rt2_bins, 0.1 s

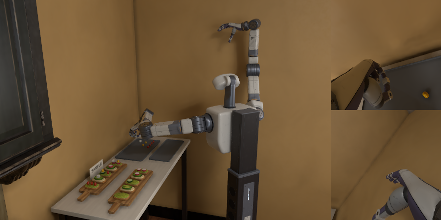R 376 -178 867, 58 37 -72, 63 36 69, 96, tips 15 -12 123, 21 106 124, 4 106 125, -13 107 122, -28 104 102. L 635 453 101, 0 0 -100, -35 -94 0, 4, tips 18 -33 106, 19 -59 108, 6 -45 65, -10 -41 58, -22 -41 52. Base. Camera -1402 1080 871, 89 -39 -25, -41 -91 -2

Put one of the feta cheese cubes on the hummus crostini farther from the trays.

0 128 128 128 128 128 128 0 128 128 128 128 128 128 128 128 128 128 128 128 128 128 128 107 137 128 128 128 139 255 128 128 128 128 128 128 128 128 128 128 128 128 128 128 128 128 128 128
